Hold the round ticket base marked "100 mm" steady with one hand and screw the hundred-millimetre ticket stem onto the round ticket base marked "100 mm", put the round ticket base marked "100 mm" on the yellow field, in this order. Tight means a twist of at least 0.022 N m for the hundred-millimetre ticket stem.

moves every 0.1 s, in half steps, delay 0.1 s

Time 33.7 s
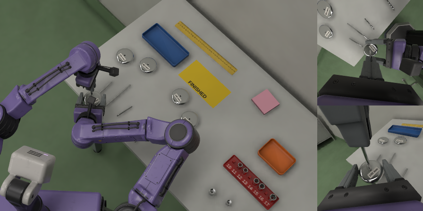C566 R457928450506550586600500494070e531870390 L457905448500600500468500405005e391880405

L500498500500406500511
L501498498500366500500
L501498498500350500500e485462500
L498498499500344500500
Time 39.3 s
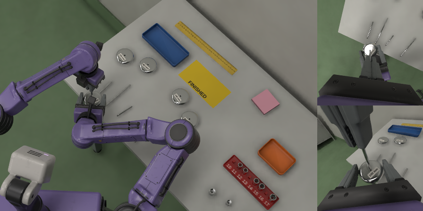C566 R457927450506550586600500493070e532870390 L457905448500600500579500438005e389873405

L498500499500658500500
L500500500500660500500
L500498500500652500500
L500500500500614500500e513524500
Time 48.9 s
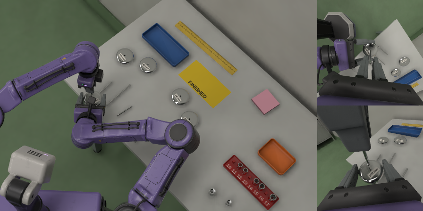C566 R457928450506550586600500494070e532870390 L457906448500600500509500600016e389857400

L500498500501342498500
L498500499500342500500e513470479
L498498499500340500500
L498498499500340500500
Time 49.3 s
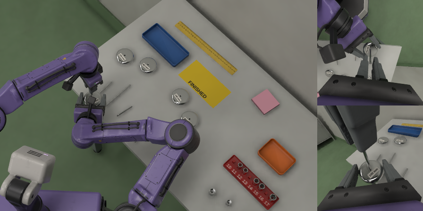C566 R457928450506550586600500494070e532870390 L457906448500600500432500573016e390852397

L500498500500340500500e517476478
L500500500500342500500
L500500500500342500500
L500500500500342500500
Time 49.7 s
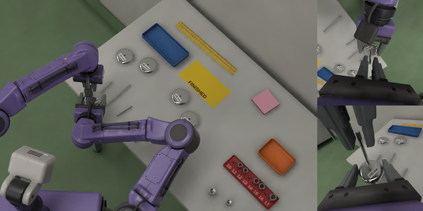C566 R457928450506550586600500494070e532870390 L457906448500600500400500498016e393849393

L500498500500340500500e520484477
L500498500501340498500e514486483
L500498500502356501484e507494490
L498500499502434501500
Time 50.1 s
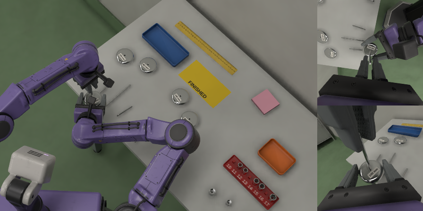C566 R457928450506550586600500494070e532870390 L457906448500600500434500425016e396846390

L500500500500524500500
L500500500500600500500
L500500500500638500500
L498500499500652500500e475520526
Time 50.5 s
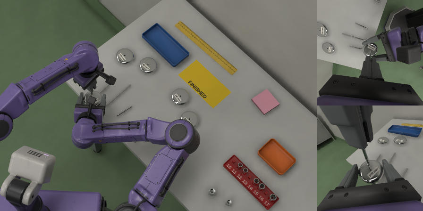C566 R457928450506550586600500493070e532870390 L457906448500600500429500429005e396846390

L499500497500658500500
L499500497498658499500
L500500500498658499500
L500500500498658499500e481532525
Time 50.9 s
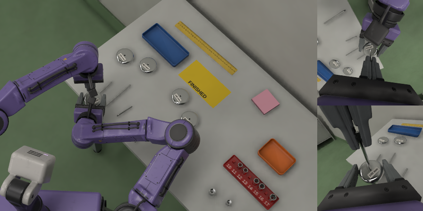C566 R457928450506550586600500494070e532870390 L457906448500600500400500504005e392849394

L500500500500658500500
L500500500500660500500
L498500499500660500500e486534523
L499500497500660500500
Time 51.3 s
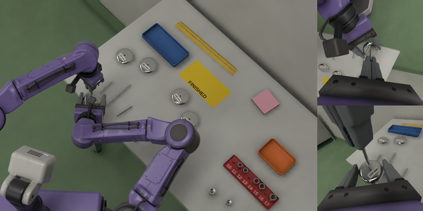C566 R457928450506550586600500494070e532870390 L457906448500600500436500577005e390853397

L501500498500658500500
L500500500500658500500e492538518
L500500500500658500500
L500500500500658500500
